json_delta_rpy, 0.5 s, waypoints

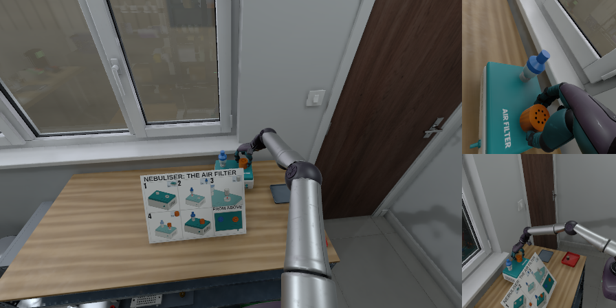R 798 -12 983, 0 0 -100, 70 71 0, 45, tips 15 16 124, 24 77 126, 7 76 125, -10 40 66, -22 39 59. Base. Camera 29 143 1693, 76 -9 -64, -11 -99 0

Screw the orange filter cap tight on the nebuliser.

{"arm": {"position": {"x": -1.0, "y": 0.7, "z": -0.8}, "rotation": {"roll": 0.0, "pitch": 0.3, "yaw": -29.0}, "grip": 0.26, "thumb": {"thumb_x": 2.6, "thumb_y": 26.3, "thumb_z": -5.8}, "index": {"index_x": -1.9, "index_y": -13.6, "index_z": -2.8}, "middle": {"middle_x": -0.9, "middle_y": -13.2, "middle_z": -3.6}, "ring": {"ring_x": 0.0, "ring_y": 0.0, "ring_z": -3.0}, "little": {"little_x": 1.0, "little_y": 1.0, "little_z": -2.0}}, "base": {"forward": -0.1, "left": 0.0, "turn_left": 0.0}}
